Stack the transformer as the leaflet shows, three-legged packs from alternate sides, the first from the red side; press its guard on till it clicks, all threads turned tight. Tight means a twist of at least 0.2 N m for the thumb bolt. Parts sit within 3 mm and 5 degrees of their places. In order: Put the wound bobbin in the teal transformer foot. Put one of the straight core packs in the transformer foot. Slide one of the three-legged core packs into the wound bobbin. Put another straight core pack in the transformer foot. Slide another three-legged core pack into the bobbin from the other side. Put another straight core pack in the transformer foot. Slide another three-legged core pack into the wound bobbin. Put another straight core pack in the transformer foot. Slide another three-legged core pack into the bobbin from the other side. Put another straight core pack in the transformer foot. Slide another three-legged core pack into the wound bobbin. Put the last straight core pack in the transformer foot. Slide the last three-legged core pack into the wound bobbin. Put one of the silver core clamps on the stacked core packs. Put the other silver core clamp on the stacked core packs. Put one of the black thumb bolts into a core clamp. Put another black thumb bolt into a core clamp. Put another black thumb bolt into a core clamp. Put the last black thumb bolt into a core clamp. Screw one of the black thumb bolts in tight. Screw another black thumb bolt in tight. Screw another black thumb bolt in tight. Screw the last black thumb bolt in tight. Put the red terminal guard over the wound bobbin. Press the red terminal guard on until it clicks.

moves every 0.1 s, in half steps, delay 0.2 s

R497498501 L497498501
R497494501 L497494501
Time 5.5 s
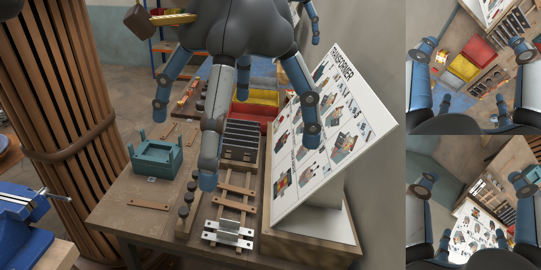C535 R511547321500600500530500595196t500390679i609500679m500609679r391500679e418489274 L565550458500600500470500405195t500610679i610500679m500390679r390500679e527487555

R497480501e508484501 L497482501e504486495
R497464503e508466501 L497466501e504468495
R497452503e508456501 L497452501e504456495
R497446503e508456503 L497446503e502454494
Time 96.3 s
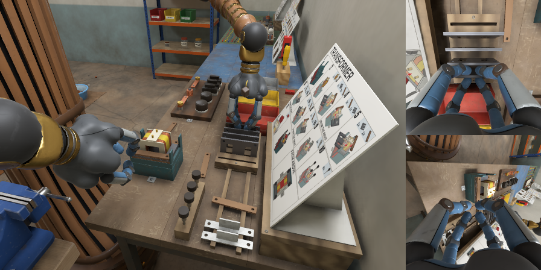C535 R455590354517571569581450531021t500480679i520500679m500520679r480500679e339546292 L536615426496598483415488450020t500520679i520500679m500480679r481500679e503518532

hold
Lt500497500i498500500m500503500r503500500
Lt500495500i495500500m500505500r505500500
Lt500494500m500505500r506500500
Lt500494500i495500500m500506500r506500500
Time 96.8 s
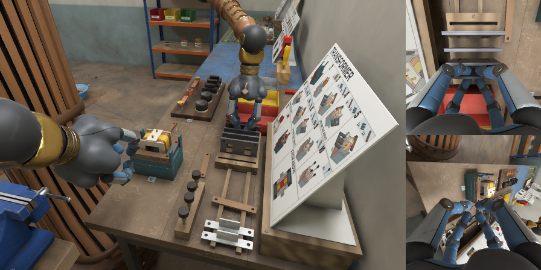C535 R455590354517571569581450531021t500480679i520500679m500520679r480500679e339546292 L536616426496598483414488450018t500519679i519500679m500481679r482500679e503518532

Lt500497498i497500498m500504498r504500498
Lt500493495i491500494m500510493r510501493
Lt500489492i485499490m501516489r516501489
Lt500488493i484499491m502517490r518502489
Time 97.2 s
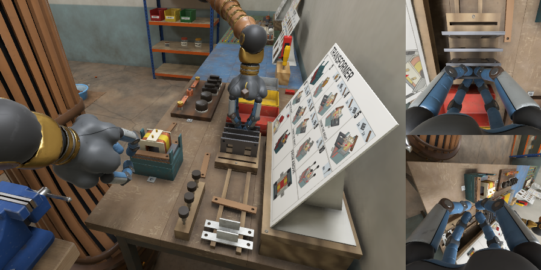C535 R455590354517571569581450531021t500480679i520500679m500520679r480500679e339546292 L536616426496598483415488450011t500516680i516501679m499485680r485499680e503518532

L497492501i486498492m503515491r516502490
L497476501r516503491
L499458502i488497493
L499442504496500501500e502476511
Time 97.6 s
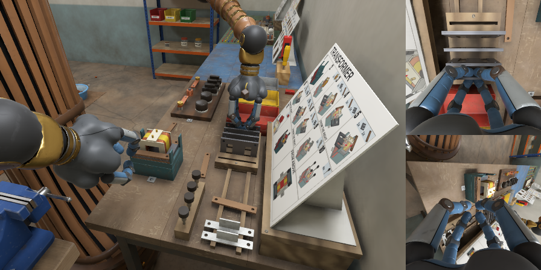C535 R455590354517571569581450531021t500480679i520500679m500520679r480500679e339546292 L536615426496599483415488449008t500514678i513502677m498487677r487498678e503518532

L497430503493500502500e502470520
L498414506486500504500i488496493r516504490e494476534
L497406508477500507500e485486548
L493404508471500509500e475500559
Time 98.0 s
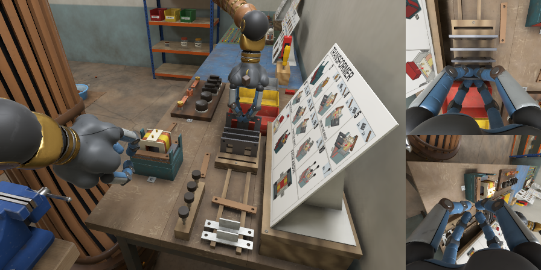C535 R455590354517571569581450531021t500480679i520500679m500520679r480500679e339546292 L536604426496598481415486450007t500514678i513502677m499487677r487498678e503513535

L481412506470500508500m503515491r516505490e471510558
L451440502470500508500e463530559
L422470500470500508500e451552561
L406490497470500508500e444566557
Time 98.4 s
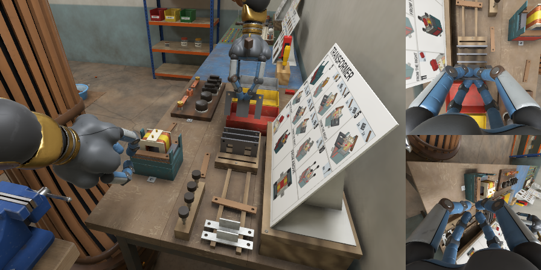C535 R455590354517571569581450531021t500480679i520500679m500520679r480500679e339546292 L534584426491592462416473454007t500513678i513501677m499487677r487498678e498512548

L402498496471502509500i488495493m504515491r516506490e440570551
L400502495471502509500e436572545
L400504495472500507500e428572543
L401508497472500507500e421576538
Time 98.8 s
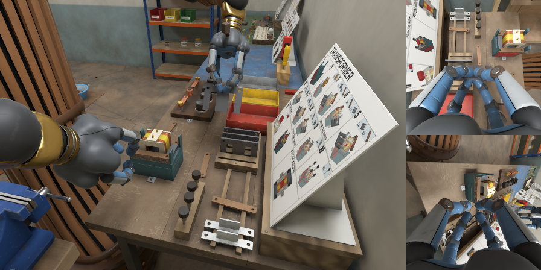C535 R455590354517571569581450531021t500480679i520500679m500520679r480500679e339546292 L515580424486581443417459461007t500513678i513501677m499487677r487498678e486524561

L401512497471502509500i488494493r516507490e417576532
L404524496471502509500
L408536496474500508500
L415544496474500508500
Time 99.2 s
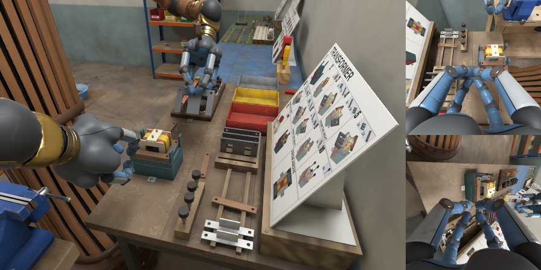C535 R455590354517571569581450531021t500480679i520500679m500520679r480500679e339546292 L493582422483566427420448471007t500514678i513501677m499487677r487498678e468540571

L424544495477502507500t499489494i488493493m505515491r516508490
L448540497483502505500
L477532500
L495518502
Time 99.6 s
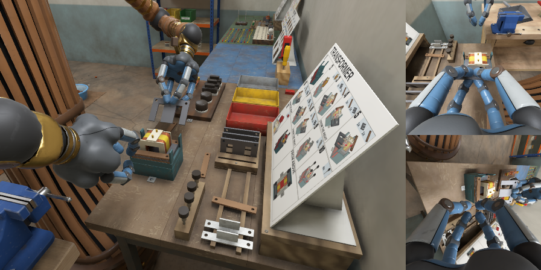C535 R455590354517571569581450531021t500480679i520500679m500520679r480500679e340546292 L473591420479548415423439484007t500514678i513501677m499487677r487498678e442559574

hold
Lt499489493r516509490
L497496503
hold
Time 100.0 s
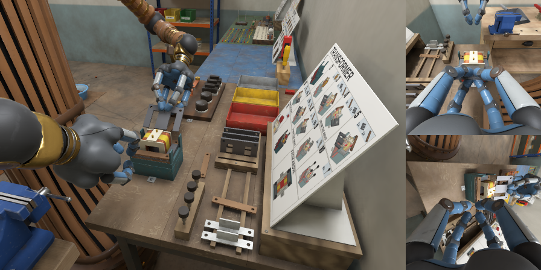C535 R455590354517571569581450531021t500480679i520500679m500520679r480500679e340546292 L472595420479547414423438485007t500513678i513501677m499487678r487498678e441559574

hold
hold
L499516504497500501500t499490494i489492494m506514492r516510490
L499534504t499491495i490492495m506513493r514510491
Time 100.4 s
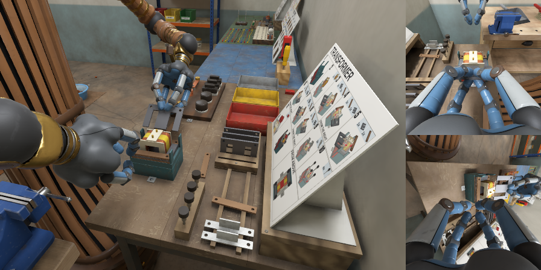C535 R455590354517571569581450531021t500480679i520500679m500520679r480500679e340546292 L471595420479548415423438485007t500513678i513501677m499487677r487499678e441559574

L499546504t499491495i491492495m506512494r513509492
L498550506t499492496i491493495m506511494
L499548510t499492495i492493495r512508493
L500544513t499492495m507511494
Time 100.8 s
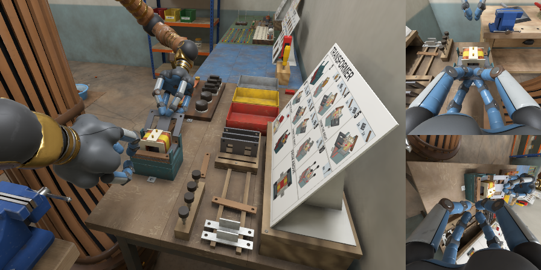C535 R455590354517571569581450531021t500480679i520500679m500520679r480500679e340546292 L472602420478547414423437485008t500514678i513500678m499486678r487499678e439562573

L502540513t499493496i493493496
L499534508t499493497r512508493
L498520499t499494497
L496508492t499494497
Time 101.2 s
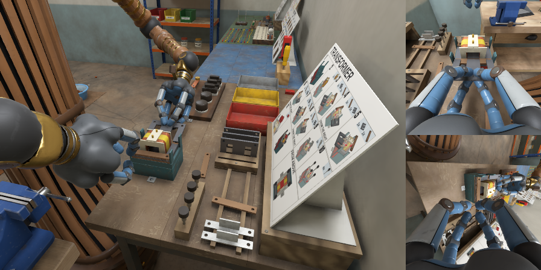C535 R455590354517571569581450531021t500480679i520500679m500520679r480500679e340546292 L472612422479546414424437486008t500513677i514501677m499485679r486498679e435564572

L493504483t499494497m509513492
L491504476t499495497
L490504469t498495497
L488504466t498495497
